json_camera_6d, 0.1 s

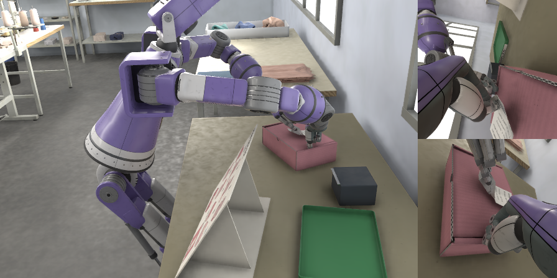R 366 39 1526, 5 91 41, 16 -42 90, 0, tips 21 62 105, 21 43 63, 6 40 64, -10 38 59. L 323 -43 1602, 72 69 -1, 18 -17 97, 0, tips 20 -40 123, 17 -48 125, 6 -45 62, -10 -44 55. Base. Camera 1579, -5 -90 -43
{"right": {"position": [0.366, 0.039, 1.526], "rotation": [-0.986, -0.018, 0.164, 0.157, -0.417, 0.895], "gripper": 0.000, "thumb": [0.021, 0.062, 0.105], "index": [0.021, 0.043, 0.063], "middle": [0.006, 0.040, 0.064], "ring": [-0.010, 0.038, 0.059]}, "left": {"position": [0.323, -0.043, 1.602], "rotation": [-0.665, 0.702, 0.253, 0.185, -0.174, 0.967], "gripper": 0.000, "thumb": [0.020, -0.040, 0.123], "index": [0.017, -0.048, 0.125], "middle": [0.006, -0.045, 0.062], "ring": [-0.010, -0.044, 0.055]}, "base": [0.000, 0.000, 0.000]}

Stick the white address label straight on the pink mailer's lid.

{"right": {"position": [0.366, 0.054, 1.526], "rotation": [-0.987, -0.017, 0.161, 0.154, -0.399, 0.904], "gripper": 0.000, "thumb": [0.019, 0.045, 0.117], "index": [0.021, 0.042, 0.064], "middle": [0.006, 0.039, 0.065], "ring": [-0.010, 0.038, 0.059]}, "left": {"position": [0.321, -0.038, 1.594], "rotation": [-0.654, 0.733, 0.187, 0.085, -0.175, 0.981], "gripper": 0.000, "thumb": [0.015, -0.066, 0.110], "index": [0.024, -0.016, 0.105], "middle": [0.006, -0.045, 0.062], "ring": [-0.010, -0.043, 0.056]}, "base": [0.000, 0.000, 0.000]}
